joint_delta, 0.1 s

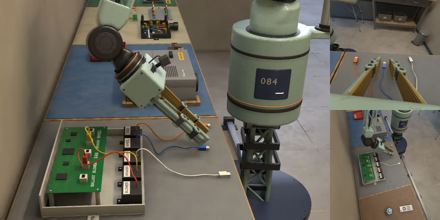R joints 41 53 100 37 65 23, 637 -280 53, 1 71 -70, 100 -1 0, 34. Torso joints 158. Base. Camera 1744 -326 648, -90 -4 -43, -4 100 1

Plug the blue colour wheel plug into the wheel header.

R500500502501494499500 B500500500
